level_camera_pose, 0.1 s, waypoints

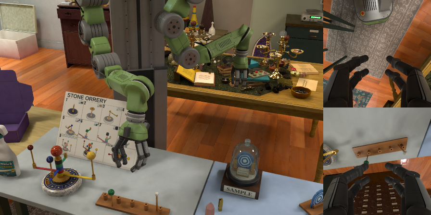R -107 672 880, -15 94 -31, 89 -2 -47, 37, tips 19 -27 146, 18 26 147, -18 27 147, -18 -26 147. L 384 653 1515, 0 100 0, -2 0 100, 40, tips 18 28 147, 18 -28 147, -18 -28 147, -18 28 146. Base. Camera 847, 0 46 89, 100 0 0
R473668470485594469589498453037t500500500i500500500m500500500r500500500 L596663629500600500498500600040t500500500i500500500m500500500r500500500 B500500500

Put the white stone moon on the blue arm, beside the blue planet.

R486673467486593466591499459038r500501500 L596663629500600500499500600040i500499499m500499499
